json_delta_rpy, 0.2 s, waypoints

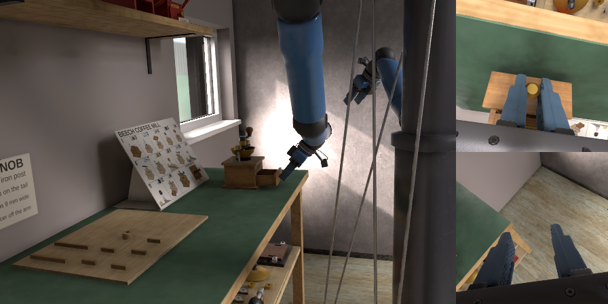R 621 -292 1100, 70 12 -71, 17 -99 0, 46. L 579 36 839, 37 51 -78, -81 59 0, 17. Base. Camera -801 658 1219, 94 -28 -18, -29 -95 -6

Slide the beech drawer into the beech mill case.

{"right": {"position": {"x": 0.1, "y": 0.5, "z": 0.1}}, "left": {"position": {"x": 18.1, "y": 25.2, "z": -0.3}, "grip": 0.00}}
